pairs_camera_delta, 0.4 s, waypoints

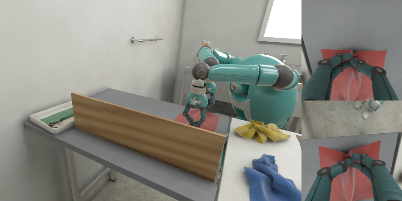R 288 41 944, -3 93 38, 88 21 -43, 0, tips 0 -6 142, 12 8 144, -12 9 144. L 191 102 783, -4 93 37, -87 -21 44, 0, tips 0 5 141, 12 -9 145, -12 -8 144. Base. Camera 425, 5 -92 -38

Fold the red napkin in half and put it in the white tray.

R: position x=-1 y=-27 z=-13 rotation rx=+0.6 ry=+0.0 rz=+2.6 thumb thumb_x=+0 thumb_y=+16 thumb_z=-9 index index_x=+0 index_y=-15 index_z=-7 middle middle_x=+0 middle_y=-14 middle_z=-7 | L: position x=-3 y=-28 z=-12 rotation rx=+0.5 ry=-0.5 rz=+2.5 thumb thumb_x=+0 thumb_y=-15 thumb_z=-8 index index_x=+0 index_y=+15 index_z=-7 middle middle_x=+0 middle_y=+13 middle_z=-6 | base forward=+0 left=+0 turn_left=+0.0
